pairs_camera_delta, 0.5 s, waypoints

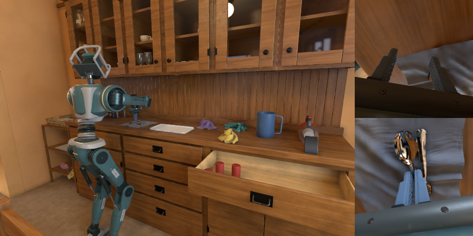R -399 15 1843, 3 98 20, -52 19 -83, 5. L -549 -22 1887, 4 98 20, 90 -12 43, 56. Base. Camera 599, -3 -98 -20

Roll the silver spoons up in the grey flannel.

R: position x=+0 y=+1 z=+1 rotation rx=-0.2 ry=+0.4 rz=+0.6 grip=-1 | L: position x=-1 y=+0 z=+0 | base forward=+0 left=+0 turn_left=+0.0
